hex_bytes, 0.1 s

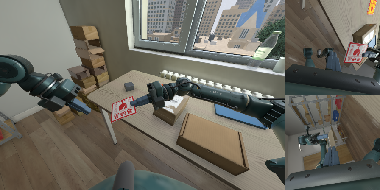R -35 262 278, -94 25 -22, 24 97 6, 0. L -213 269 251, 49 86 14, 85 -51 12, 0. Base. Head -8 38. Camera 448, 0 61 79, 100 0 0

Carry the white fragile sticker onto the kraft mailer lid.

800800800800800800FFC800800800800800800FF27FB7D67DB800800
